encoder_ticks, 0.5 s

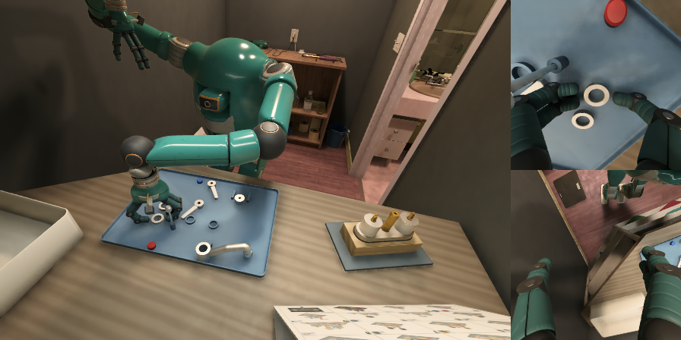R joints 114 89 -46 126 133 -111 -14, 291 -241 310, 0 1 -100, 0 100 1, 126, tips 0 -75 146, 12 74 147, -12 74 147. L joints 88 47 -65 80 -99 89 10, 565 159 3, 1 0 -100, 76 -65 1, 43, tips 0 31 129, 12 -29 130, -12 -29 130. Torso joints 446. Base. Camera 783 594 545, -67 -39 -63, -55 83 7
3342,3056,1523,3478,3560,787,1888,126,0,-75,146,12,74,147,-12,74,147,3048,2587,1304,2960,926,3057,2165,43,0,31,129,12,-29,130,-12,-29,130,446,0,0,2048

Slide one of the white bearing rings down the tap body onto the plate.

3342,3056,1523,3477,3560,787,1888,126,0,-75,146,12,74,147,-12,74,147,3048,2587,1304,2959,925,3056,2164,30,0,24,129,12,-22,131,-12,-23,131,446,0,0,2048
